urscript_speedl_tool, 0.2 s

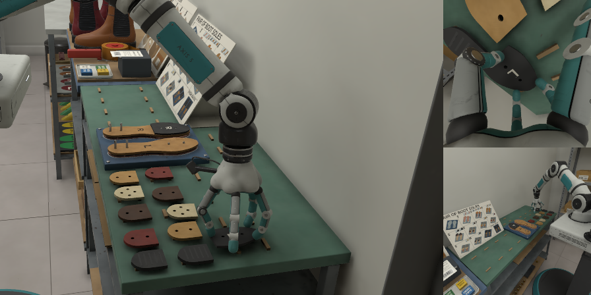R 75 609 919, 5 99 -16, 97 -1 26, 78, tips 0 -49 147, 115 -37 127, 28 37 147, -29 37 147, -112 -37 129. Base. Camera 641, 3 42 91, 100 -8 0

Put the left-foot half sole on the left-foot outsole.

speedl(in_tool([0.001, -0.001, -0.055, 0.00, 0.00, 0.00]), a=5)
rq_move(153)
set_thumb([0.000, 0.000, 0.000])
set_index([0.000, 0.000, 0.000])
set_middle([0.000, 0.000, 0.000])
set_ring([0.000, 0.000, 0.000])
set_little([0.000, 0.000, 0.000])
set_base([0.000, 0.000, 0.00])
